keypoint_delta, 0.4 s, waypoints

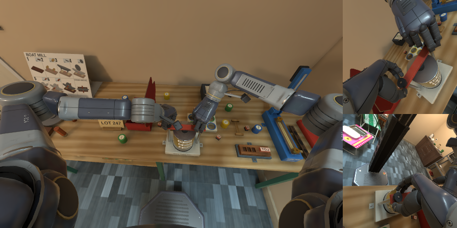R 142 502 310, -1 100 0, -63 0 -78, 34, tips 15 22 124, 24 71 126, 6 71 125, -10 41 66, -22 39 59. L -13 502 323, -1 100 -1, -50 -1 -87, 33, tips 16 -23 124, 24 -71 125, 6 -71 125, -10 -41 66, -21 -39 60. Base. Camera 711, 0 80 60, 100 0 0

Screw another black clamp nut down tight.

R499500500472501507531501493t500500500i500500500m500500500r500500500l500500499 L499500500533500490470499513t500500500i499500500m500500499r500500500l500500500 B500500500
